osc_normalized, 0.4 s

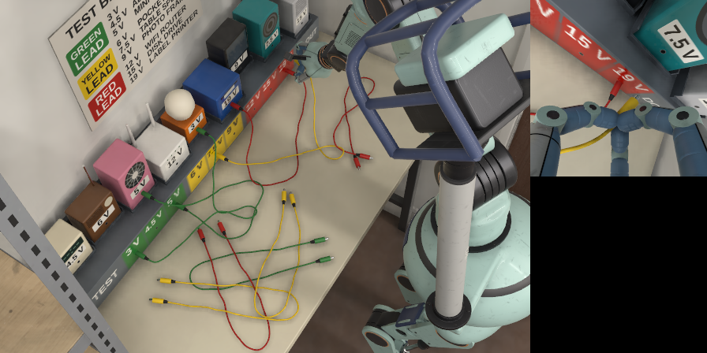R 528 -230 104, 63 -18 -75, 4 -96 26, 2, tips 0 -9 133, 5 4 130, -9 7 132. Base. Camera -164 806 1541, 34 -41 -84, -83 -55 -7

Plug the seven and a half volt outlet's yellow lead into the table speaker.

[0.184, -0.085, 0.098, 0.068, -0.089, 0.430, 1.00, 0.000, 0.000, 0.000, 0.000, 0.000, 0.000, 0.000, 0.000, 0.000, 0.000, 0.000, 0.000]
